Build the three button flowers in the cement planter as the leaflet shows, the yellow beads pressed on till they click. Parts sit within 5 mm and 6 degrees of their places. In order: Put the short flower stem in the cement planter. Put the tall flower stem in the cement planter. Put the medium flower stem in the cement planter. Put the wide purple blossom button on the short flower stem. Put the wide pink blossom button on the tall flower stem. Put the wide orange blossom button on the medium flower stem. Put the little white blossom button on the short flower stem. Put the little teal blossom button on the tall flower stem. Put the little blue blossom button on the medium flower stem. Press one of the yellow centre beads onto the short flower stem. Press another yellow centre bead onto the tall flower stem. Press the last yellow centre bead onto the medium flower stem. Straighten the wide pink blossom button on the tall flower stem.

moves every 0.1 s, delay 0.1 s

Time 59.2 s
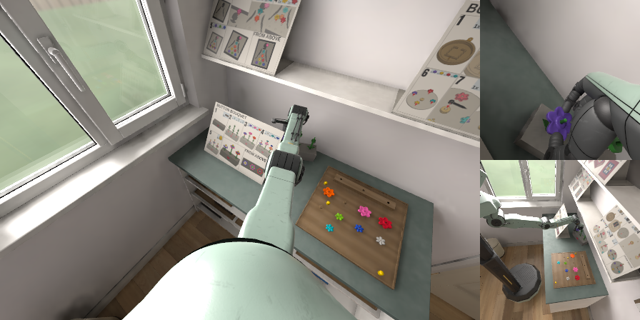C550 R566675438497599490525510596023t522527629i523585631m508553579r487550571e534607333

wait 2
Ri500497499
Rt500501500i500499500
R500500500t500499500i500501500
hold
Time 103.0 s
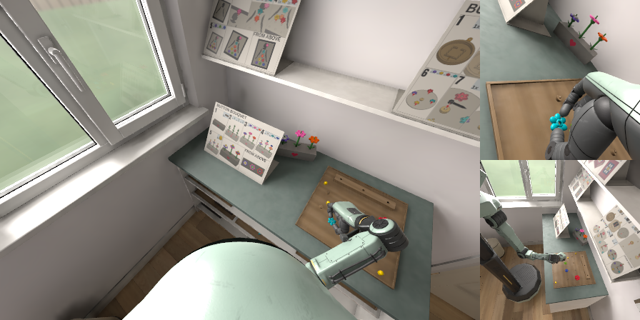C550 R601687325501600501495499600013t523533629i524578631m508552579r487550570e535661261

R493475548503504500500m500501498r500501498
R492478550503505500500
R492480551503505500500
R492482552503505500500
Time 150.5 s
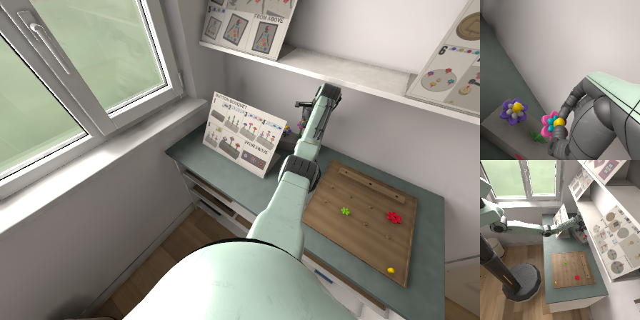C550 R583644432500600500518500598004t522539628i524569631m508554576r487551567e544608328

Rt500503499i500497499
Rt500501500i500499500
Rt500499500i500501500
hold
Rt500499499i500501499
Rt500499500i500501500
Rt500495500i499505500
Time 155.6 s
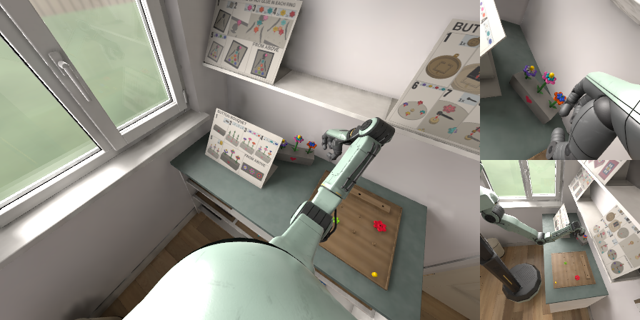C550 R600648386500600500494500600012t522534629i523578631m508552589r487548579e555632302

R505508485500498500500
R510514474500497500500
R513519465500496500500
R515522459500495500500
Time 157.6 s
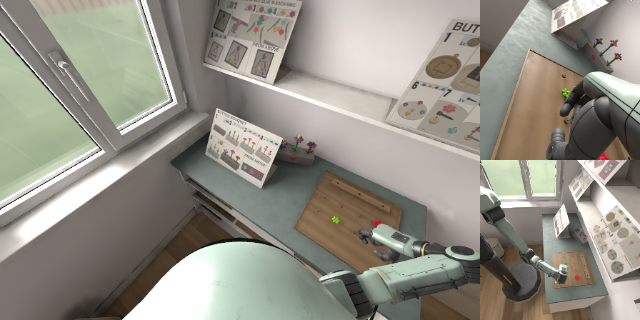C550 R632692296500600501447499585012t522534629i523578631m508552589r487548579e568643258

R515516461499496500500
R512512471499497500500
R507508480499498499500
R503504491
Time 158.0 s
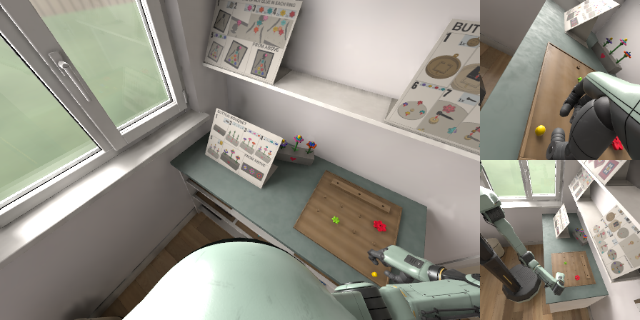C550 R638699281499600501442499581012t522534629i523578631m508552589r487548579e574637252

hold
R500499500
hold
R499500500
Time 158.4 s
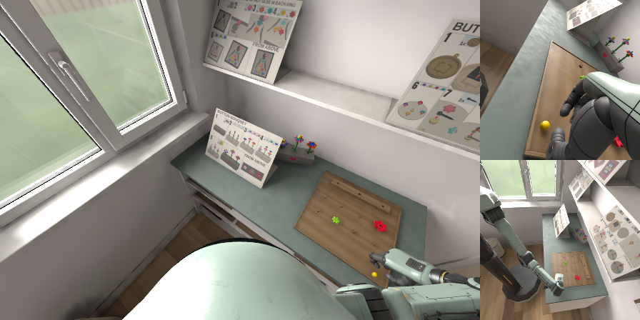C550 R638700279500600500442500581012t522534629i523578631m508552589r487548579e575637250

R496503499
R493508499
R493514499
R495517499
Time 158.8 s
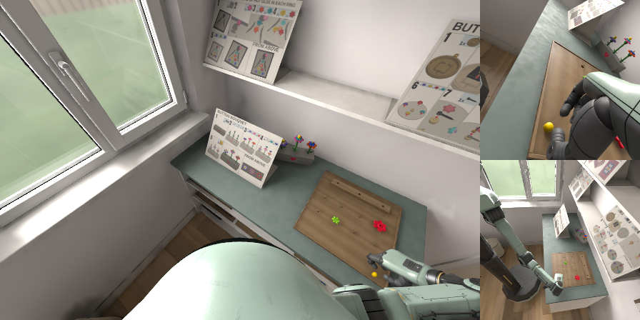C550 R636702279500600500442500581012t522534629i523578631m508552589r487548579e573639250

R498516499
R499512499
R500506500
hold
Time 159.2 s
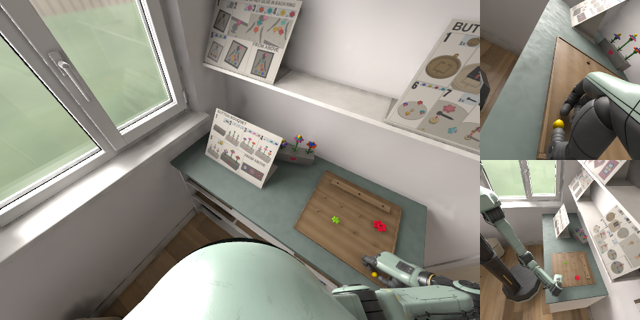C550 R635708278500600500442500581012t522534629i523578631m508552589r487548579e572639250

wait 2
Rt500501500i500498500
Rt500505500i500495500
hold
Ri501495500
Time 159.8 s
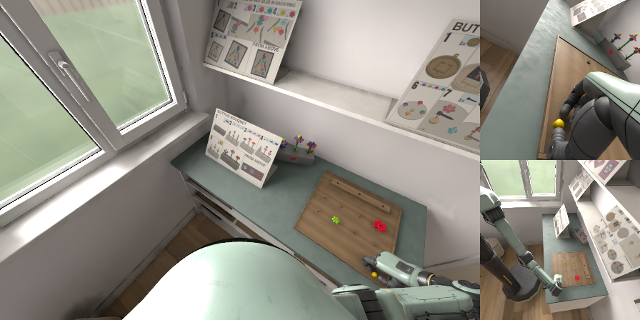C550 R635708278500600500442500581009t522536629i523576631m508552589r487548579e573639250

Ri501495500
Rt500501500i501495500
Rt500497500i500499500
Rt501500499i500498499m500500499r500500499
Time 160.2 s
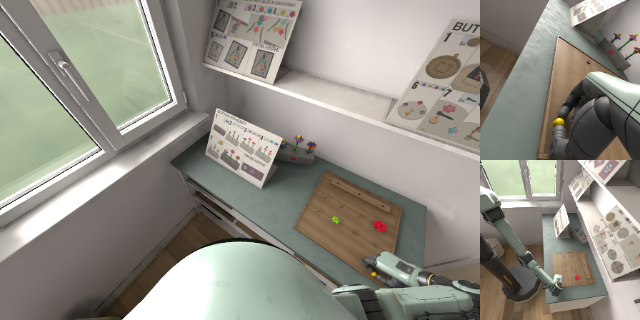C550 R635708278500600500442500581003t522539629i524571631m508552589r487548579e573639250

Rt501503498i500497498m500500496r500500497
Rt501505498i501495497r500500496
Rm500500496
R500496500t500506498i501494498m500500496r500500497
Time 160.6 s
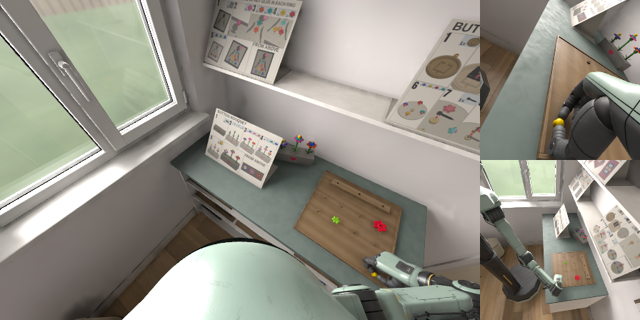C550 R635708278500600500442500581003t523539628i524569630m508552586r487548577e573639250

R499492501m500500496r500500497
R498490506m500500496r500500497
R498491514500501501500m500500496r500501497
R496491526501503501500t501506498m500500496r500501497
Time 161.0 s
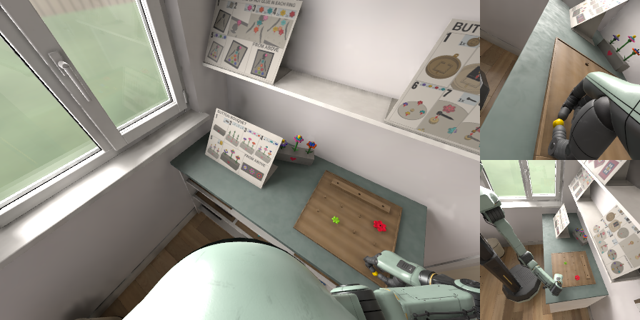C550 R635706280501600500442500581002t522539628i525568630m508552581r487548573e572640251

R493489537502504500500
R491487545502505500500m500501498r500501497
R490485550502507500500
R490485551503508501500
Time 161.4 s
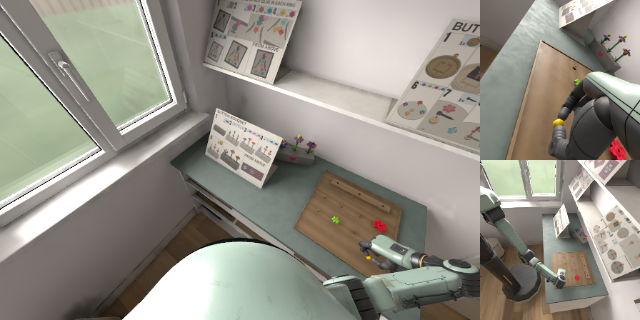C550 R633701295500600502446498584002t522539628i524568630m508553577r487550570e569642256

R489486551503508501500m500501499r500502499
R490486551504508501500
R490485551504509500500
R489485550504510500500
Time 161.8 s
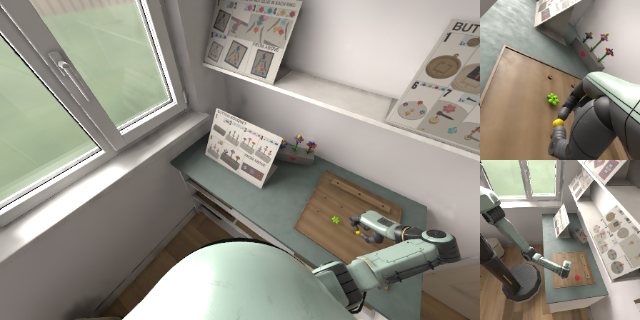C550 R628694317499600506457495590003t522539629i524568631m508554576r487552567e564644264

R488486550504510501500
R488486550504510501500
R489486550505511500500
R488486550505511500500
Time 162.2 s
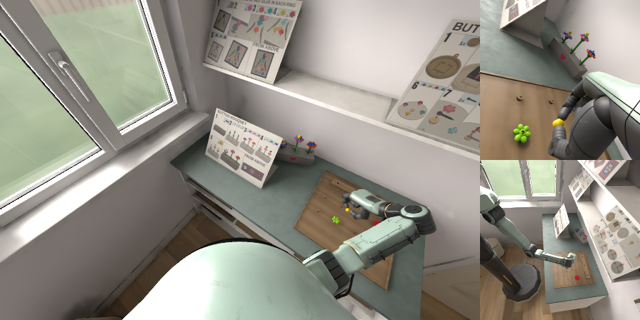C550 R623688340499599510471490595003t522539629i524568631m508554576r487552567e560646271

R487486550504511500500
R488486550504511500500
R488485550505510500500
R489485550504510500500
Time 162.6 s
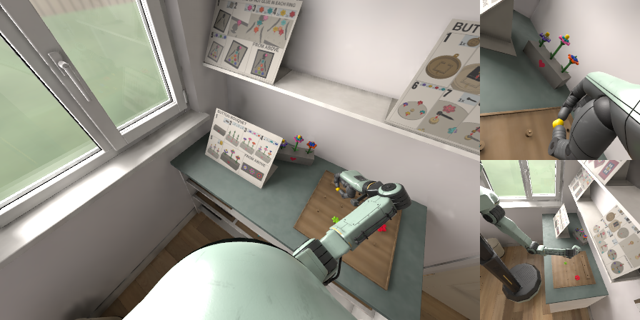C550 R618681362501599516487485598003t522539629i524568631m508554576r487552567e555646279

R489485551504510500500
R488485551504510500500
R488485550504510500500
R489484550504510499500
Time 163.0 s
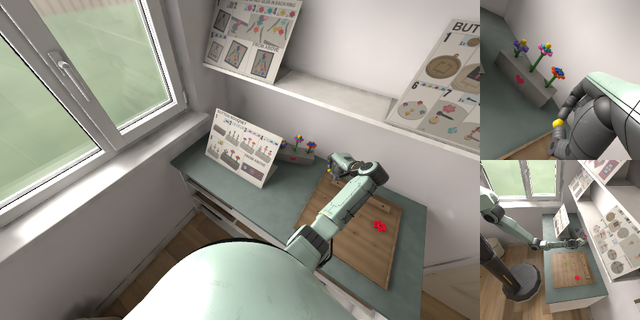C550 R612675385502598520502480598003t522539629i524568631m508554576r487552567e552643289

R490485551503509499500
R490484551503508500500
R490484550503507500500
R491486546503506499500
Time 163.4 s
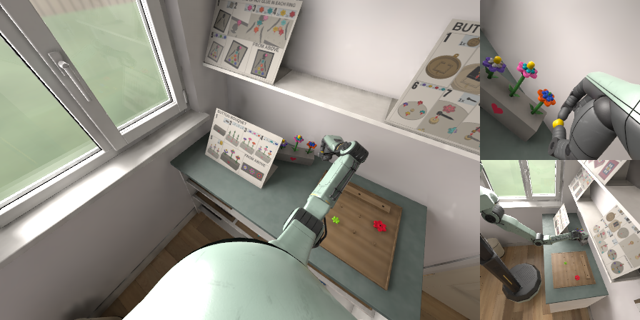C550 R608668407504597524515476596003t522539629i524568631m508554576r487552567e550637300

R492487541502505499500
R494490532502504499500
R497493521
R499497510501501499500
